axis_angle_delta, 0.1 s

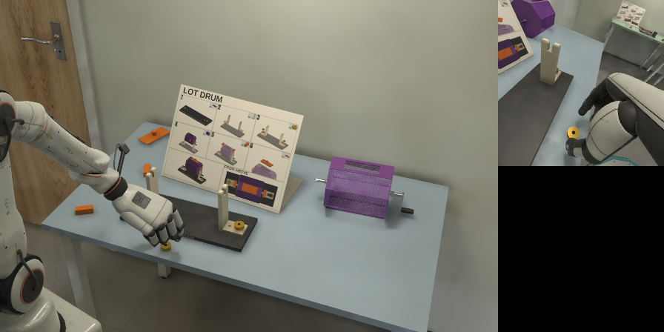R 499 -21 63, 28 5 -96, 17 -98 0, 33, tips 21 29 177, 22 104 178, 9 62 105, -14 57 94, -31 55 84. Base. Camera -356 -853 1116, 68 45 -58, 56 -83 1

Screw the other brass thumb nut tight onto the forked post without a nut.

position: -0.1 -0.1 -1.1; rotation: 0.59 0.81 -0.04 0.7; gripper: 2.9; thumb: 0.1 0.4 0.0; index: 0.0 -0.4 0.0; middle: -0.1 0.1 0.0; ring: 0.0 0.0 0.0; little: 0.1 0.1 0.0
base: 0.0 0.0 0.0
